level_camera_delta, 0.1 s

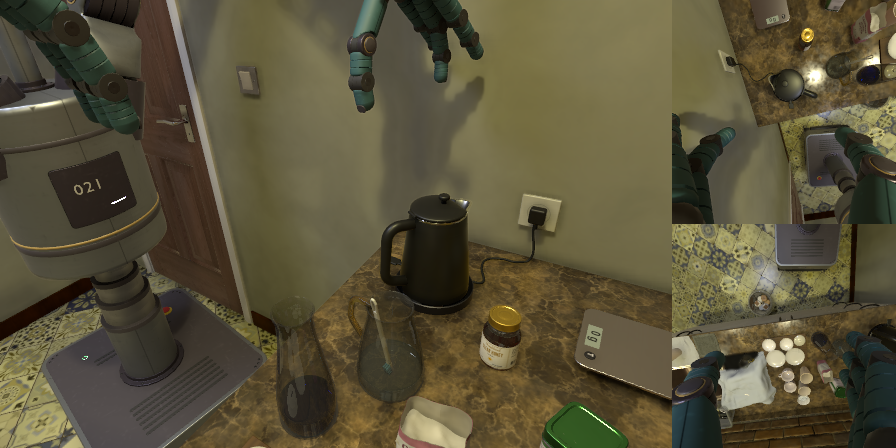R -324 88 341, 0 100 0, 68 0 73, 202, tips 0 -119 232, 37 116 235, 0 116 235, -37 116 235. L 115 156 760, 10 99 -6, -75 4 -66, 175, tips 0 105 233, 37 -164 207, 0 -99 235, -37 -163 208. Camera 581, -4 50 86, 100 7 0

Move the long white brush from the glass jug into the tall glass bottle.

R500500499500500500500 L480515454493513489485t500494499i500500499m500511499r500498499
